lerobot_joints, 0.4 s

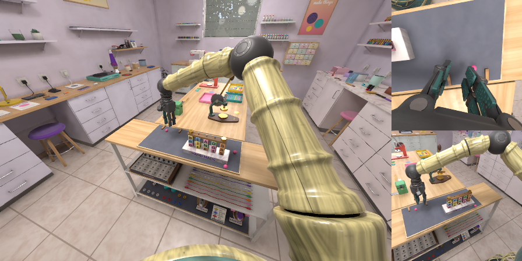R joints 123 7 39 72 -39 -66 94, 885 -4 120, -2 0 -100, 83 55 -1, 34. Torso joints 494. Base. Head -12 36. Camera 136 -19 579, 79 -17 -59, -21 -98 0
{"j1.pos": 123.3, "j2.pos": 7.0, "j3.pos": 39.2, "j4.pos": 72.2, "j5.pos": -38.8, "j6.pos": -66.5, "j7.pos": 94.2, "grip.pos": 31, "t1.pos": 494.3, "forward.pos": 0.0, "left.pos": 0.0, "turn_left.pos": 0.0, "pan.pos": -12.0, "tilt.pos": 35.9}

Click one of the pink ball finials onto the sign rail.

{"j1.pos": 115.3, "j2.pos": 3.4, "j3.pos": 42.2, "j4.pos": 61.1, "j5.pos": -41.8, "j6.pos": -68.9, "j7.pos": 79.4, "grip.pos": 31, "t1.pos": 493.9, "forward.pos": 0.0, "left.pos": 0.0, "turn_left.pos": 0.0, "pan.pos": -12.0, "tilt.pos": 35.9}
